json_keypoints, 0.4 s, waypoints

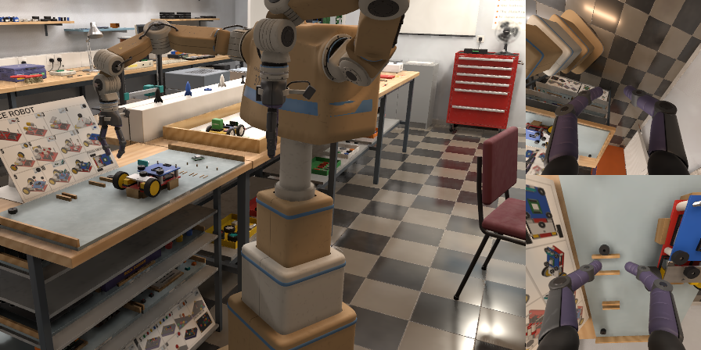R 419 -482 111, -1 1 -100, -42 91 1, 34, tips 0 -26 146, 0 25 147. L 308 307 301, 0 0 -100, 63 78 0, 31, tips 0 24 146, 0 -23 147. Base. Camera 907 1163 588, -53 -79 -32, -83 55 2
{"right": {"points": [419.5, -482.9, 231.5, 429.9, -506.1, 111.1, 407.1, -457.3, 111.8], "thumb": [0.0, -25.5, 145.9], "index": [0.0, 25.1, 146.9]}, "left": {"points": [308.1, 307.5, 421.1, 324.0, 326.7, 301.0, 292.3, 287.2, 301.2], "thumb": [0.0, 23.9, 145.8], "index": [0.0, -23.3, 146.8]}, "base": [0.0, 0.0, 0.000]}

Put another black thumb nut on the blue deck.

{"right": {"points": [429.9, -501.1, 201.1, 442.9, -524.5, 81.0, 416.0, -477.5, 81.1], "thumb": [0.0, -25.2, 146.7], "index": [0.0, 25.2, 146.8]}, "left": {"points": [308.2, 307.5, 421.1, 324.1, 326.8, 301.0, 292.2, 287.1, 301.3], "index": [0.0, -23.7, 147.0]}, "base": [-0.1, -0.1, 0.000]}
